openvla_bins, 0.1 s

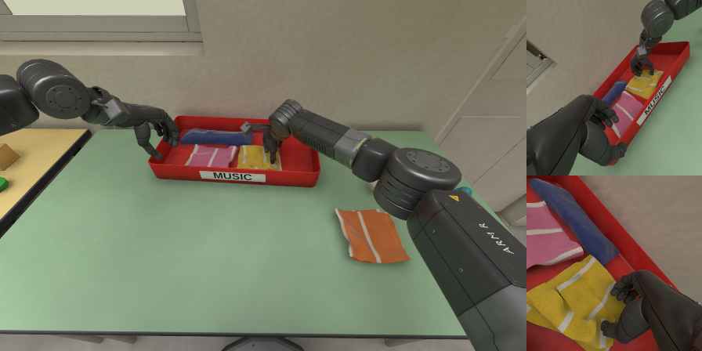R 24 -71 741, 1 72 70, -20 -68 70, 46, tips 15 17 124, 21 78 125, 4 77 125, -13 77 121, -27 77 109. L -239 -68 525, 8 67 74, -47 68 -56, 35, tips 15 -22 124, 21 -72 125, 4 -72 125, -13 -73 122, -27 -75 109. Base. Head 0 40. Camera 516, 0 -68 -73

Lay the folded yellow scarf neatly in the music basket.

128 128 128 128 128 128 135 128 129 128 128 128 128 128 128 128 128 128 128 128 128 128 128 128 128 128 128 128 94 128 128 128 128 128 128 128 128 128 128 128 128 128 128 128 128 128 128 128 128
